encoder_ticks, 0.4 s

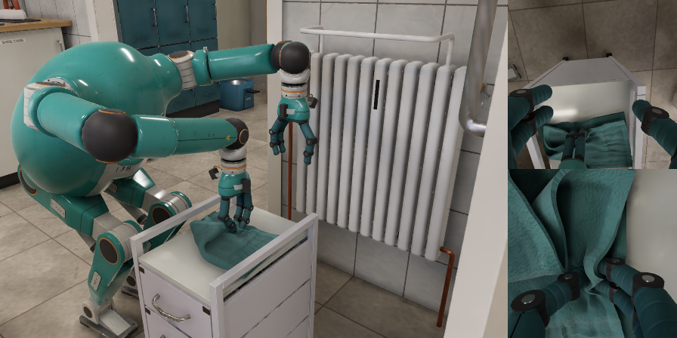R joints 130 52 -91 107 89 -77 3, 519 -53 523, 0 -1 -100, 17 98 -1, 0, tips 0 -10 147, 12 5 148, -12 7 148. L joints 133 58 -71 92 -83 98 47, 594 105 671, 0 0 -100, 95 -30 0, 79, tips 0 49 145, 12 -47 147, -12 -47 147. Torso joints 123. Camera 1043 -821 1076, -48 78 -40, 86 51 -2
3528,2644,1015,3264,3066,1177,2083,0,0,-10,147,12,5,148,-12,7,148,3561,2709,1237,3100,1108,3161,2588,79,0,49,145,12,-47,147,-12,-47,147,123

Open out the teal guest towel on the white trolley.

3546,2660,1015,3274,3084,1171,2078,1,0,24,126,12,-20,133,-12,-20,133,3560,2704,1235,3102,1106,3158,2604,79,0,49,145,12,-48,147,-12,-48,147,124
